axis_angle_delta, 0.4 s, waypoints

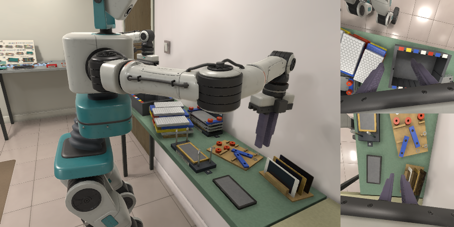R 510 -354 145, -1 1 -100, 100 3 -1, 19. L 300 335 177, 0 0 -100, -45 89 0, 79. Base. Camera 4 -863 500, 32 87 -37, 94 -33 2

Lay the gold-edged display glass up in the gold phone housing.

right position: 6.2 -7.8 -0.1; rotation: -0.36 -0.31 -0.88 2.3
left position: 0.0 0.0 -0.1; rotation: -0.33 -0.33 0.88 0.3
base: 0.0 0.0 0.0
